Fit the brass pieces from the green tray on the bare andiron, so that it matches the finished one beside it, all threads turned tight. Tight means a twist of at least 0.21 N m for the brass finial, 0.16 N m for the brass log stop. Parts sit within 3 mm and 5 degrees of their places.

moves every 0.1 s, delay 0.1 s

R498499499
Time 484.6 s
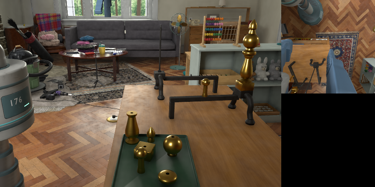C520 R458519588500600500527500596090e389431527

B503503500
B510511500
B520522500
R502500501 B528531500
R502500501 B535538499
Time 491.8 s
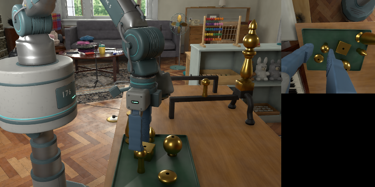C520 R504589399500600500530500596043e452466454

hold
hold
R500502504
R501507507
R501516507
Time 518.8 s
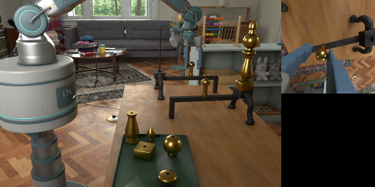C520 R560579562500600499411500545046e478471540

R499499499500500500460
R498498499500500500460
R498498499500500500462
hold
hold
R499498500500508500500
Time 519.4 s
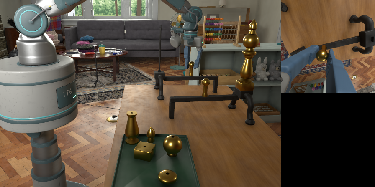C520 R561580562500600500410500545028e478471540

R500498502500523500500
R502498503500537499500
R503498503500547499500
R505498502500551499500
R505498501500553499500
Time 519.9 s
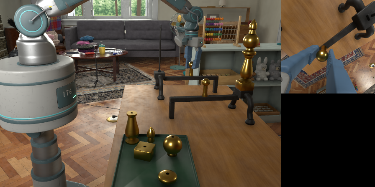C520 R562580563499600500444500583028e479473541

R506498500500553499500
R506498499499553499500
R505498497499553499500
R505498496499553499500
R504498495499553500500
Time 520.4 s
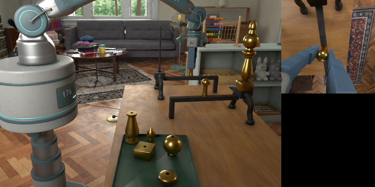C520 R566580564500600500540500592028e481477541

R503498494499553500500
R502498493499553500500
R500498492500553500500
R499498492500553500500
R498498492499553500500
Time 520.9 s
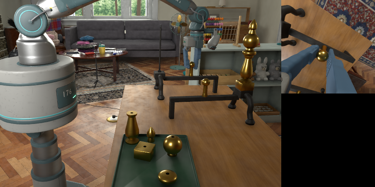C520 R568580561500600501599500514028e482478539

R496498492499553500500
R495498493500553501500
R494498494500549501500
R494497495500542501500
R495497497500529501500
